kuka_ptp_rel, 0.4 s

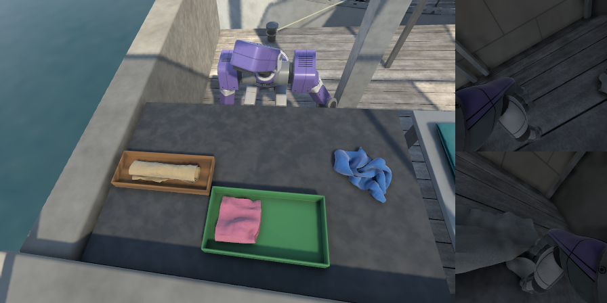R joints 49 12 -43 39 -58 -32 122, 422 -222 20, 3 -2 -100, 89 -45 4, 38, tips 15 20 124, 21 73 126, 4 73 126, -13 74 122. L joints 35 36 -27 94 13 -36 38, 452 223 179, -9 -13 -99, -100 0 9, 39, tips 15 -20 124, 21 -74 125, 4 -74 125, -13 -74 122. Torso joints 7. Base. Camera 1181 40 1647, -51 -16 -85, -14 98 -11

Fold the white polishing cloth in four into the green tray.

R: PTP_REL {A1 1.51, A2 -1.39, A3 -0.68, A4 -3.93, A5 -2.52, A6 0.76, A7 3.31}
R: GRIP(35.7)
R: SET_thumb({thumb_x 0.4, thumb_y 2.7, thumb_z 0.0})
R: SET_index({index_x 0.0, index_y -2.7, index_z 0.0})
R: SET_middle({middle_x 0.0, middle_y -2.2, middle_z 0.0})
R: SET_ring({ring_x 0.0, ring_y -2.8, ring_z 0.0})
L: GRIP(39.3)
